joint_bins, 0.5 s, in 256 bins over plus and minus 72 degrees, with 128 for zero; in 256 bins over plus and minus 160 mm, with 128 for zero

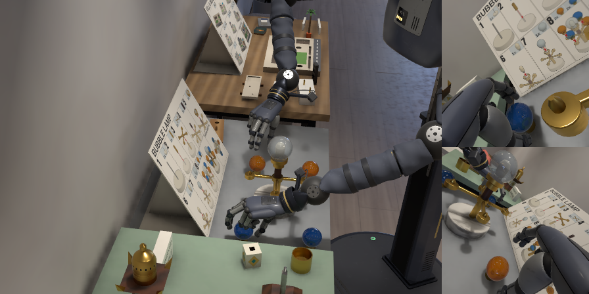R joints 62 43 -115 101 -29 -32 107, 497 -104 898, 28 19 -94, 77 54 34, 84, tips 15 -3 125, 24 96 125, 6 96 126, -10 40 66, -21 39 59. L joints 40 27 -66 52 21 -4 35, 674 184 844, 35 -14 -93, -86 35 -38, 64, tips 15 -7 125, 24 -86 125, 6 -86 125, -10 -40 66, -21 -39 60. Torso joints 865. Camera 1175 1264 1864, -31 -78 -54, -93 36 2

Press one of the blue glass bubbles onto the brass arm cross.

128 128 128 128 128 128 128 224 128 128 128 128 128 128 128 128 128 128 128 128 128 128 128 128 128 128 128 128 128 128 139 128 123 128 128 134 128 128 133 128 128 128 128 128 128 128 128
